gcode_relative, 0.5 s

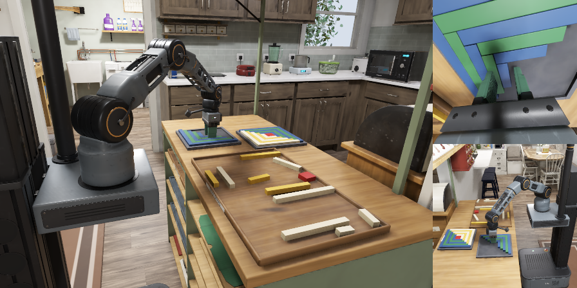R 505 378 36, -1 0 -100, 2 100 0, 34. Base. Camera 103 -757 435, 33 88 -35, 94 -35 2

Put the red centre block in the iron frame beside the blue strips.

G91 G1 X27.0 Y-69.9 Z30.3 A0.1 B0.0 C1.0 S47.9
